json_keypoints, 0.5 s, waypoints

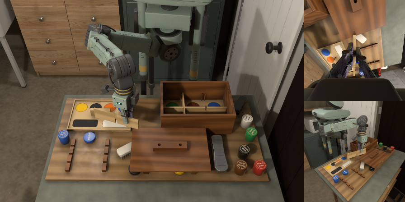R 712 -88 192, 1 -1 -100, 98 -19 1, 5. Base. Camera 1466 131 1097, -68 -11 -72, -15 99 -1
{"arm": {"points": [711.7, -87.8, 312.1, 700.3, -86.1, 192.0, 724.7, -90.9, 192.2]}, "base": [0.0, 0.0, 0.000]}

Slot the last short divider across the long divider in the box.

{"arm": {"points": [613.8, 87.0, 321.6, 606.7, 93.4, 201.5, 621.4, 79.9, 201.6]}}
